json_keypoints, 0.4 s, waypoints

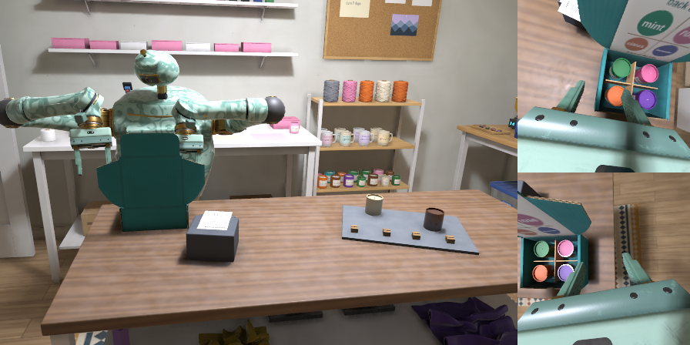R 530 -183 161, 49 9 -87, 17 -98 -1, 67. L 507 76 134, 53 -4 -84, -6 -100 1, 67. Base. Camera 1704 80 528, -93 18 -31, 18 98 2
{"right": {"points": [471.5, -194.1, 265.5, 522.3, -139.9, 161.7, 537.3, -225.6, 160.8]}, "left": {"points": [442.8, 80.6, 235.3, 504.2, 32.5, 134.4, 509.4, 119.0, 133.5]}, "base": [0.0, 0.0, 0.000]}

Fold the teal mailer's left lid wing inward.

{"right": {"points": [471.5, -193.4, 265.7, 522.3, -139.4, 161.8, 537.3, -225.1, 161.0]}, "left": {"points": [469.7, 194.5, 268.6, 522.7, 141.2, 165.6, 536.4, 226.6, 164.8]}, "base": [0.0, -0.2, 0.000]}
